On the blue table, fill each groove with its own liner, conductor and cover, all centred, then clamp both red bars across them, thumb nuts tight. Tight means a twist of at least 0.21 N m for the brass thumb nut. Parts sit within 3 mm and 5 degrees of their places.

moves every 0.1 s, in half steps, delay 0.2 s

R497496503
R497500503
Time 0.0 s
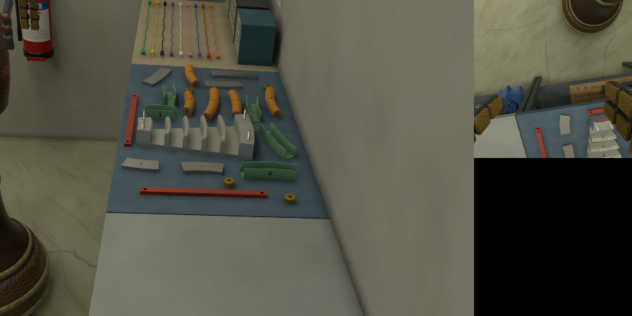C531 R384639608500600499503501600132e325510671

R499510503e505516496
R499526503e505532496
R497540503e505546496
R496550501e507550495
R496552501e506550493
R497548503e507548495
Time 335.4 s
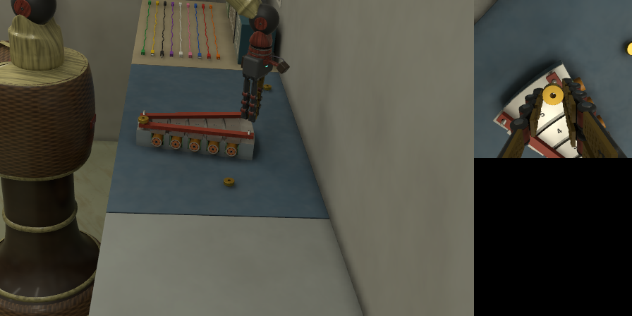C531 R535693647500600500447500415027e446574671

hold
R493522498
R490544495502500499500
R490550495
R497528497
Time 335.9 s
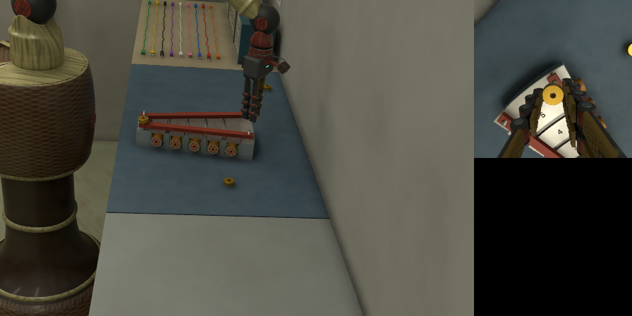C531 R536694647500600500447500415027e446574671

R498516501
R496510501
R496506501
hold
hold
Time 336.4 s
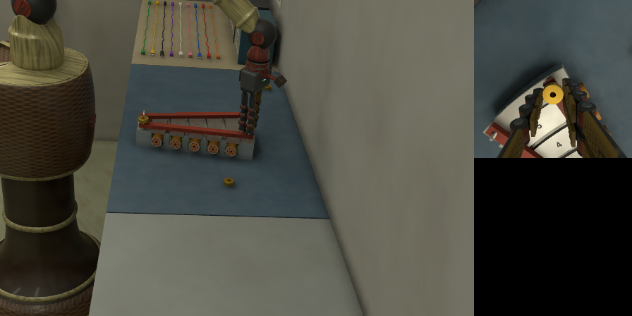C531 R535703646500600500447501415027e448578669

R496500501
R496498501
hold
R497496503
hold
R495496504
R494496502
R494496500
R493496498
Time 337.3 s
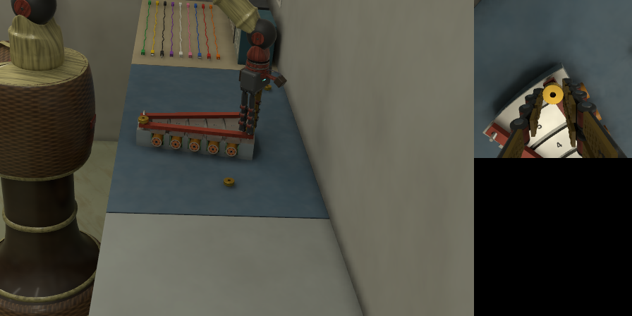C531 R535703646500600500447501415027e448578669

hold
R495496498
R497496497
R499496498
hold
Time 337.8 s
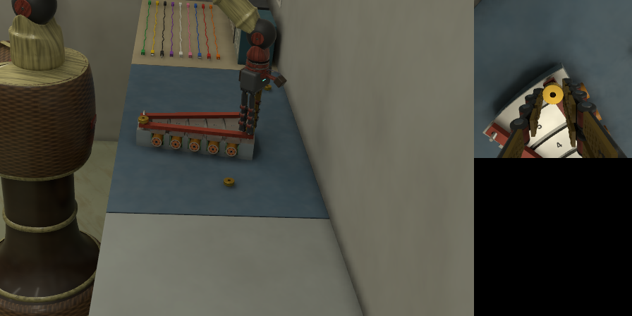C531 R535703646500600501447501415027e448578669

R500496500
R501496502
R499496503
R497498503
R496500501
R496502500
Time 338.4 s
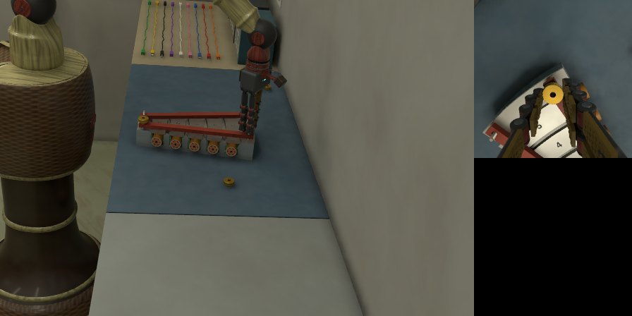C531 R535703646500600500447500415027e449578669

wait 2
R496500500
R496498500
R495496498
R492496496
R491496499
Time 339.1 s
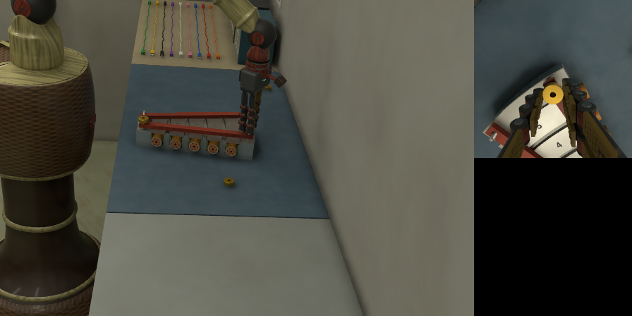C531 R535703646500600501447501415027e448578669

R492496501
R493496503
R493496505
R496496506
R498496505
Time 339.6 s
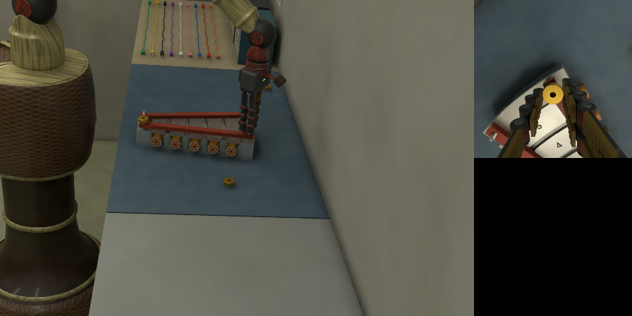C531 R535703646501600500447501415027e448577669

R501496504500500500500
R503496501
R502496499
R501496497
R499496496
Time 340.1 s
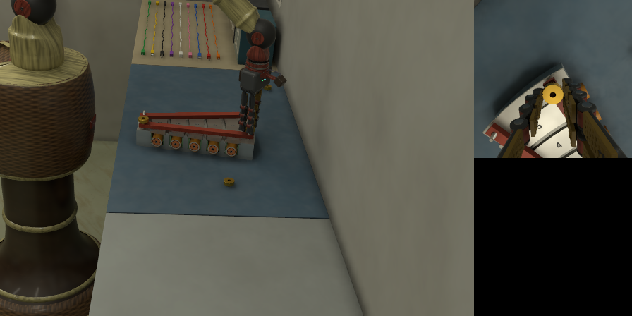C531 R535703646500600500447500415027e448578669

R498496494
R494496496
R495498498
R496500500
R496502501
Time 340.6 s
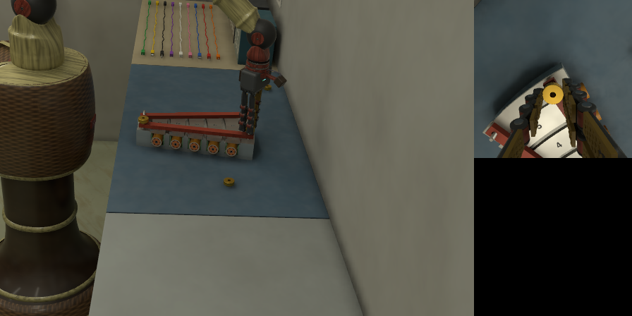C531 R535703646501600500447501415027e448578669

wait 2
R496500500
R496498501
hold
R497496503
hold
R494496502
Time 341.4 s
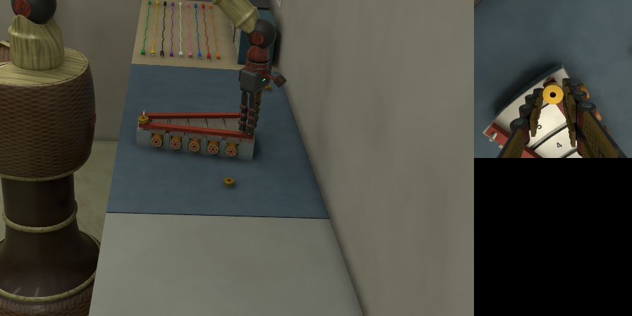C531 R535703646501600500447501415027e448578669

hold
R494496500
R493496498
R495496498
hold
R497496497
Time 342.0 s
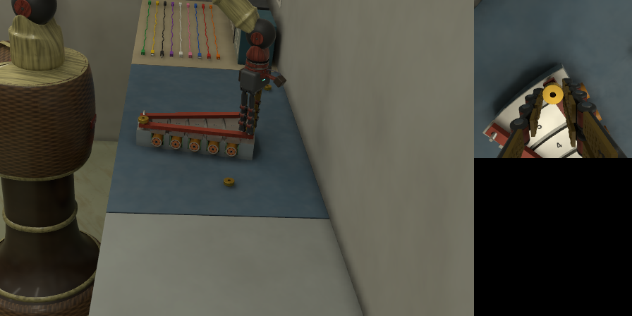C531 R535703646501600500447501415027e448577669

R499496498
hold
R500496500
R501496502
R499496503
hold
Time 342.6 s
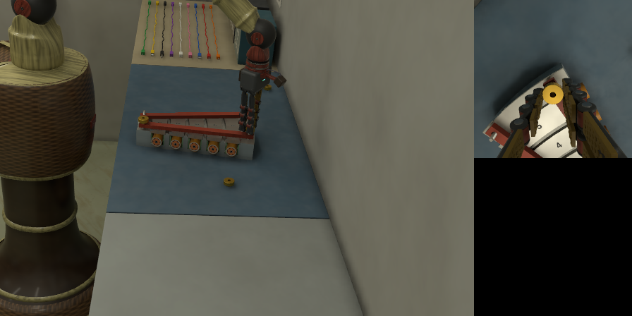C531 R535703646501600500447501415027e448578669

R496500501
R496502500
hold
hold
R497504499
R499508498500506500500
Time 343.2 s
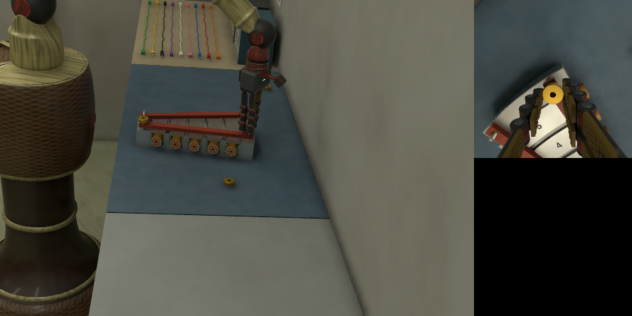C531 R535703646501600500447501415027e448578669

R499508498500544500500
R499508498500586500500
R499508498500612500500
R499508498498618501500
R499508498499618503500
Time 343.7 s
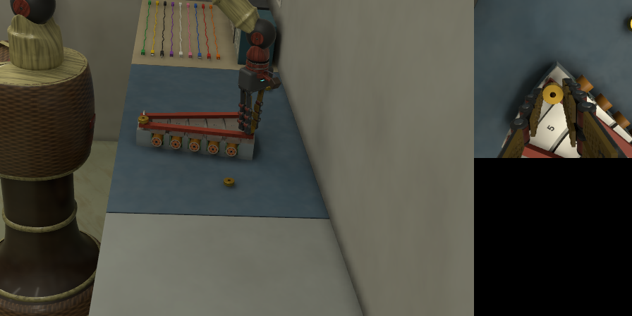C531 R535703646501600500419501442027e449578669

R497508499500618500500
R497508497500618500500
R497508497500618500500
R497508497500618500500
R497506499498618501500
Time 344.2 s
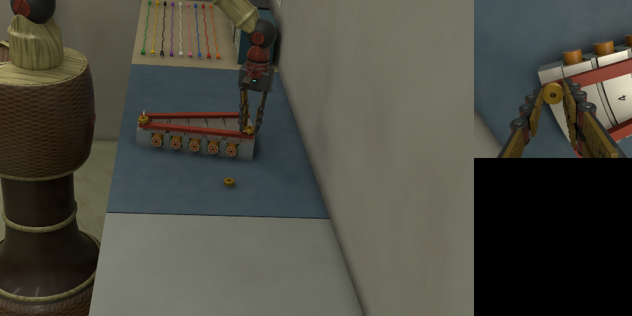C531 R535703646500600500408500539027e449578669

R497506499498616501500
R497506499500616500500
R497506497500618500500
R497506497500618500500
R497506499500618500500
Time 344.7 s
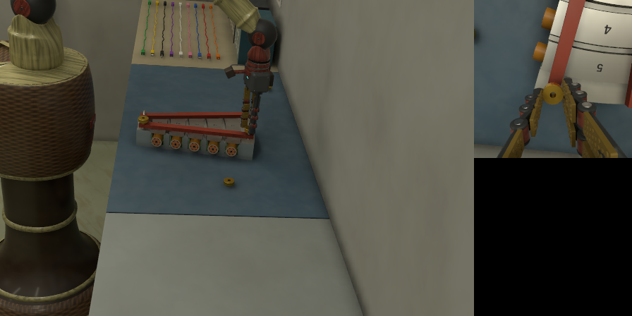C531 R535704646500600500484500599027e449579669

R497506499500618500500
R497506499501618502500
R497506499501618502500
R496506500498618501500
R496506500498618501500
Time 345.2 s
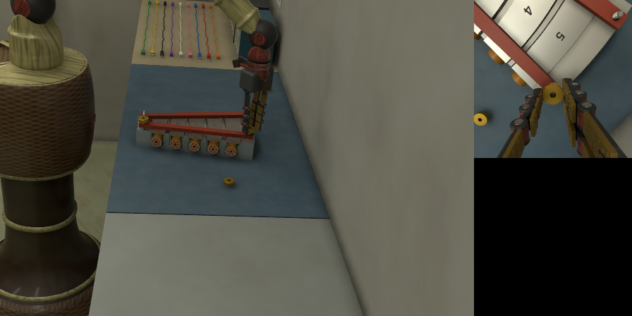C531 R535704646499600501582500557027e450579669

R496506500498616501500
R497506499500616500500
R497506499500618500500
R498506501500618500500
R498504501498618501500
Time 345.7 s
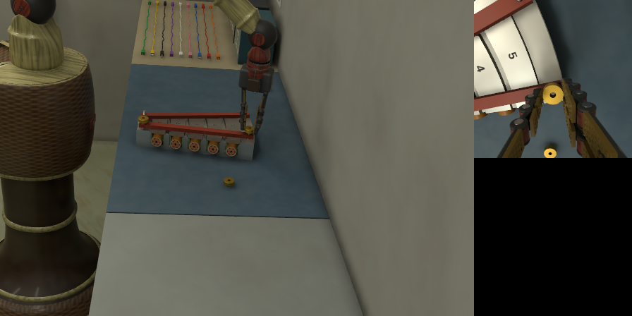C531 R535704646500600501595500470027e449579669

R498504501499618503500
R498504501500618500500
R497504499500610500500
R497504499500572500500
R497504499500530500500
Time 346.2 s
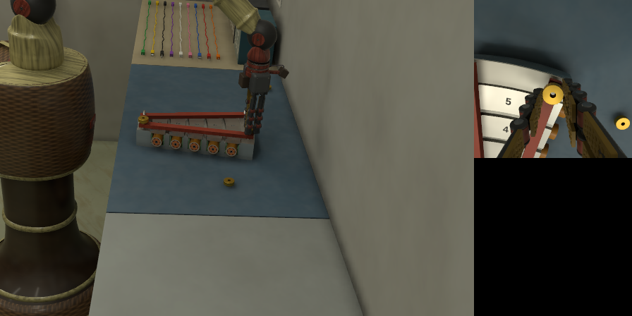C531 R535704646500600501524501403027e449579669

hold
hold
R497504499500502500510
R497504499500502500509
hold
hold
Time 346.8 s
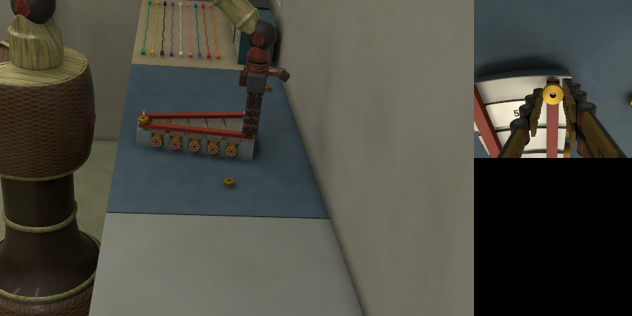C531 R535704646500600501502501400027e449579669

hold
R496494501
R496494501499492498500
R498496501499454498500
R498496501499412498500
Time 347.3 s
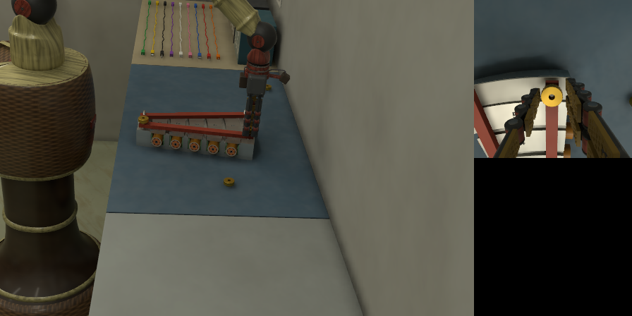C531 R535705646500600501502501400037e449579669

R498498501500390500500
R498498501500386500500
R498496501500384500500
R496496501502384499500
R496496501502384499500
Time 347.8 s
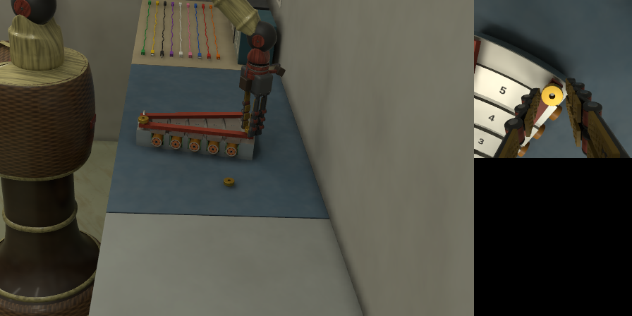C531 R535705646500600500566500425037e449579669

R496496501501384497500
R498496501499384498500
R498496501499386498500
R498498501500386500500
R498498501500384500500
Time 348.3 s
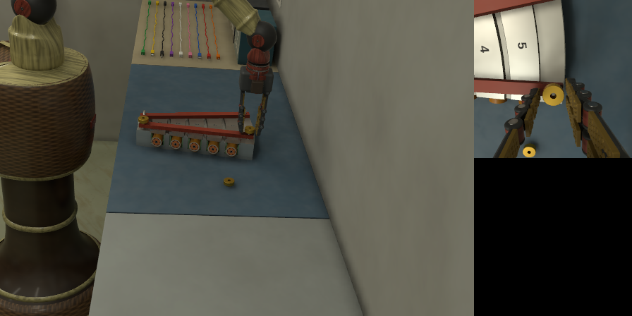C531 R535705646500600500599500517037e449579669

R498498501500384500500
R498496501502384499500
R496496501502384499500
R498496501501384497500
R498496501499386498500
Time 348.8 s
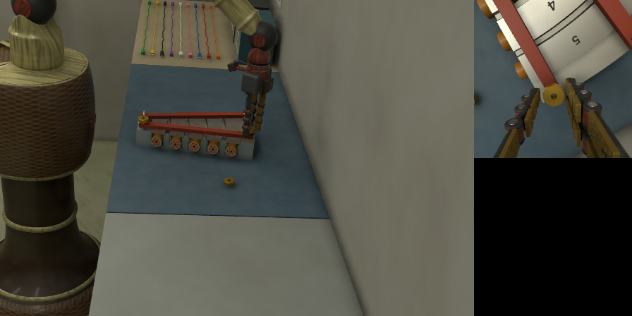C531 R535705646499600500538500593037e449579669

R498496501499386498500
R498496501499384498500
R498496501500384500500
R498496501500384500500
R498498501502384499500
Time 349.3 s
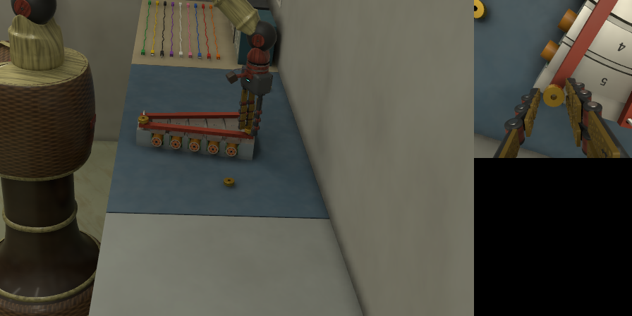C531 R535705646500600499433501575037e449579669

R496498501501384497500
R496496501501386497500
R498496501499386498500
R498496501499384498483
R498496501500384500500
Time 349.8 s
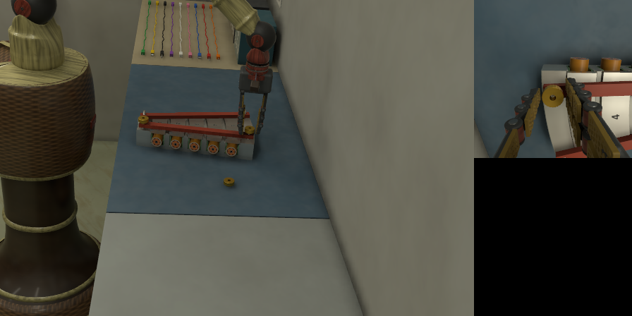C531 R535705646501600500400501493037e449579669

R498496501500392500500
R498496501500430500500
hold
R496496501502496499500
hold
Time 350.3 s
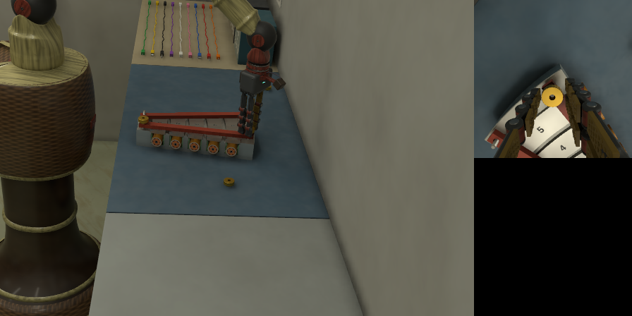C531 R535705646500600500444500417033e449579669

R496496500500500500500
hold
hold
R496496500500546500500
R496496500498590501500
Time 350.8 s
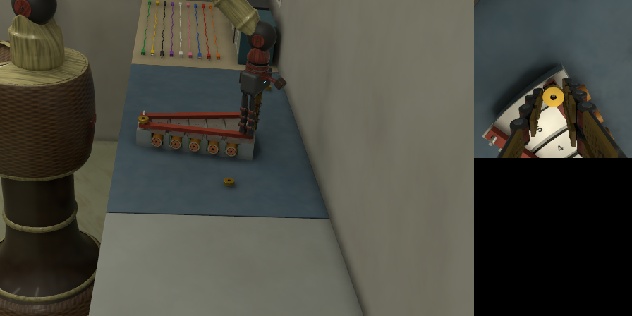C531 R535705646500600500446501416027e449579669

R496496500498616501500
R496496500499618503500
R496496500501618502500
R496496500501616502500
R496496500499616503500
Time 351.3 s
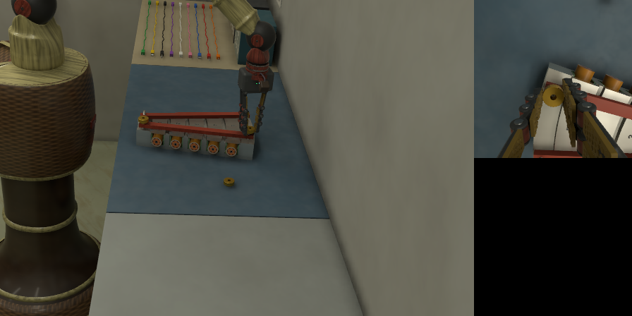C531 R535705646501600500402501481027e449579669

R498496501499616503500
R498496501499618503500
R498496501500616500500
R498496501500616500500
R498496501500616500500
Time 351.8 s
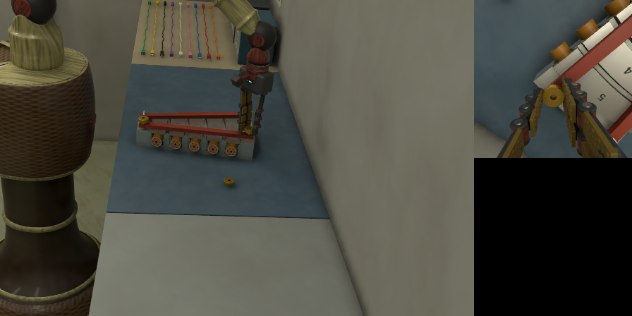C531 R535705646500600499432501574027e449579669

R498496501500616500500
R500496500500616500500
R500496500500616500500
R500494500500616500500
R499494498500616500500
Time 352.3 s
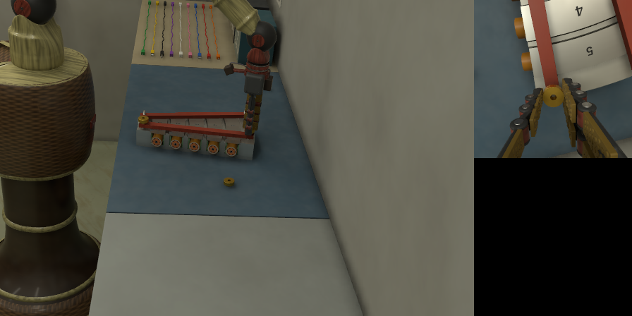C531 R535705646499600500536500593027e449579669

R499494498500616500490
R499494498498616501500
R499494498498616501500
R499494498498616501500
R499494498498616501500
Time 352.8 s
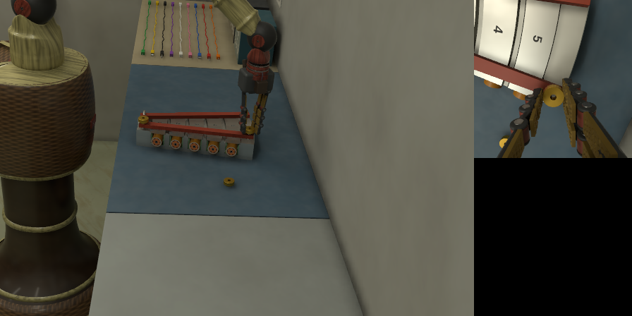C531 R535705646499600500596500528027e449579669

R499494496498616501500
R499494496498614501500
R497494497498614501500
R497494497499616503510
R497494497501616502509
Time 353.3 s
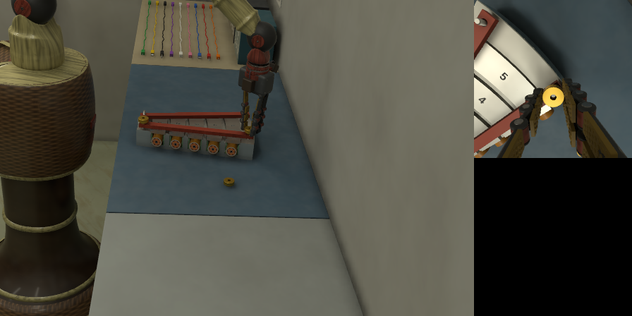C531 R535705646500600501575500433027e449579669

R497494497500608500500
R495494498498572501500
R496498501
hold
hold
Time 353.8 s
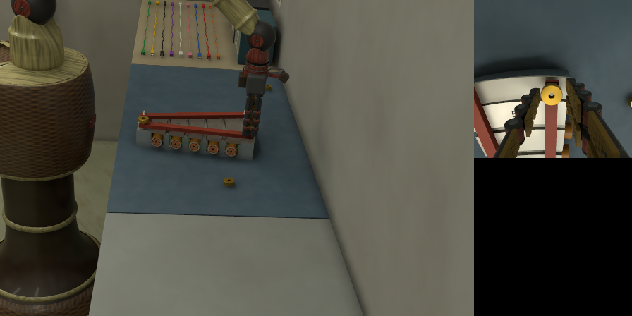C531 R535705646501600500501500400036e449579669

hold
hold
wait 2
R498496501500456500500
R498496501502410499500
R498496501502386499500
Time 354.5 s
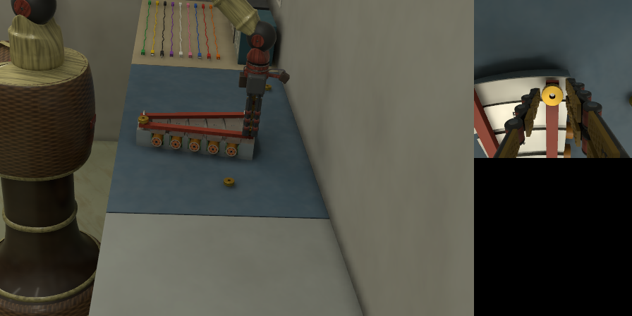C531 R535705646500600500503500400036e449579669

R498496501501384497500
R498496501499384498500
R496496501499384498500
R496498501500384500500
R498496501500384500500
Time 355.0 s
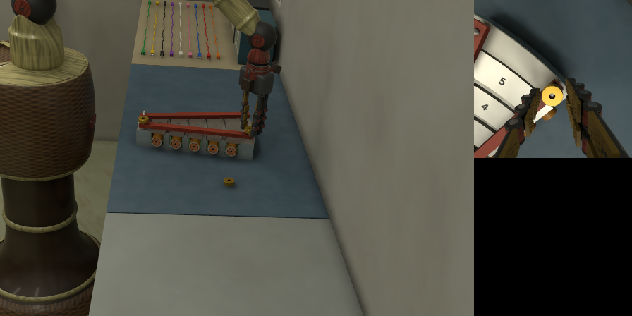C531 R535705646500600501580500439036e449579669

R498496501500384500500
R498496501502384499500
R496496501502384499500
R497496499501384497500
R498496501499384498500
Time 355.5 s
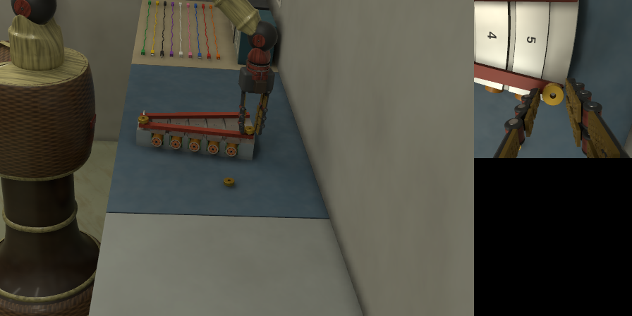C531 R535705646499600500593501536036e449579669

R498498501499384498500
R498498501500384500500
R498496501500386500500
R498496501500386500500
R496496501501384497500
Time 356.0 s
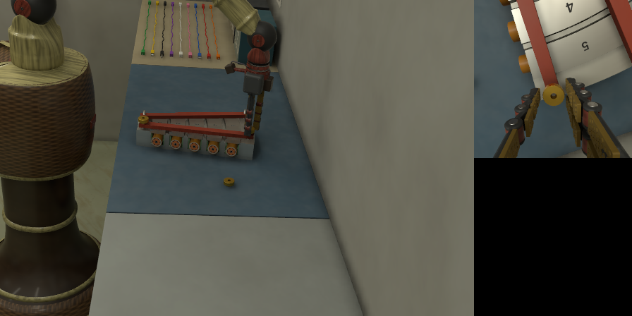C531 R535705646499600500508500600036e449579669

R496496501501384497500
R498496501499384498500
R498496501500384500500
R498498501500384500500
R498498501499384498500
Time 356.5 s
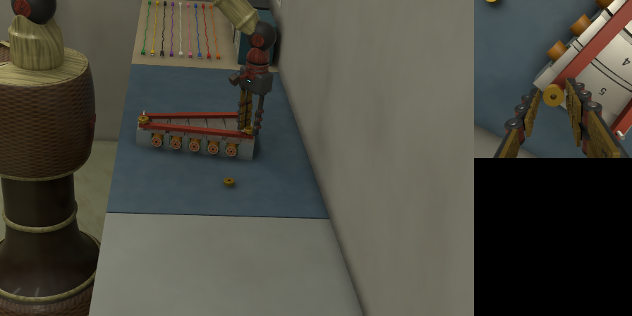C531 R535705646500600500426501567036e449579669

R498496501501384497500
R496496501502384499500
R498496501500384500483
R498498501499384498500
R498496501501392497500
